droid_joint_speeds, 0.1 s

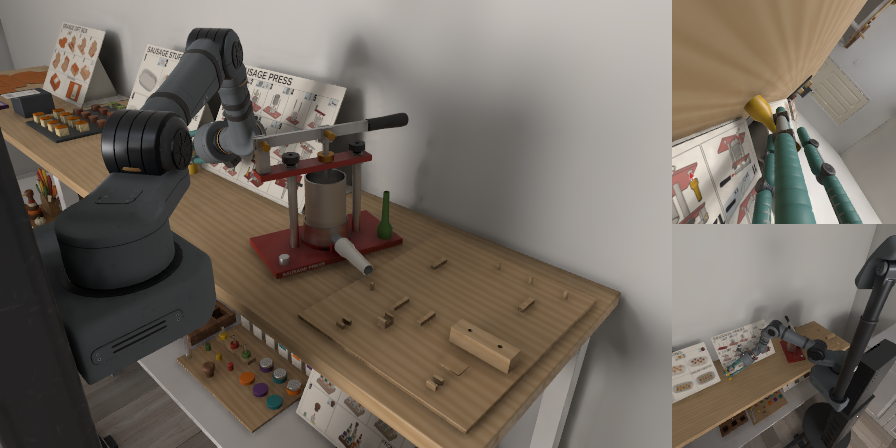R joints -44 11 66 92 95 70 4, 501 610 67, -1 94 -34, -100 0 3, 43. Torso joints 764. Base. Camera -152 -612 546, 62 62 -47, 71 -71 0

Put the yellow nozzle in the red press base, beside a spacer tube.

[0.00, 0.00, -0.01, 0.01, 0.00, 0.00, -0.01, 0.98, 0.000, 0.000, 0.000, 0.00]
